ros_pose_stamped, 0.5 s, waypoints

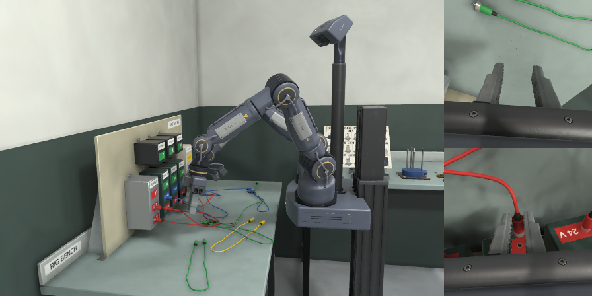R 610 69 77, 36 19 -91, 0 98 21, 14. L 488 427 163, 20 9 -98, -42 91 0, 34. Base. Camera 142 1599 574, 19 -97 -16, -98 -19 -2
right_pose: {position: {x: 0.6098, y: 0.0693, z: 0.0772}, orientation: {x: 0.020, y: 0.978, z: 0.102, w: 0.181}}
right_gripper: {position: 0.0135}
left_pose: {position: {x: 0.4875, y: 0.4271, z: 0.1632}, orientation: {x: -0.213, y: 0.971, z: 0.021, w: 0.106}}
left_gripper: {position: 0.0342}
base: {forward: 0.0000, left: 0.0000, turn_left: 0.000}

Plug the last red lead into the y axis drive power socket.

right_pose: {position: {x: 0.6300, y: 0.0662, z: 0.0785}, orientation: {x: 0.020, y: 0.978, z: 0.102, w: 0.181}}
right_gripper: {position: 0.0000}
left_pose: {position: {x: 0.4877, y: 0.4271, z: 0.1631}, orientation: {x: -0.213, y: 0.971, z: 0.021, w: 0.106}}
base: {forward: 0.0001, left: 0.0000, turn_left: 0.000}
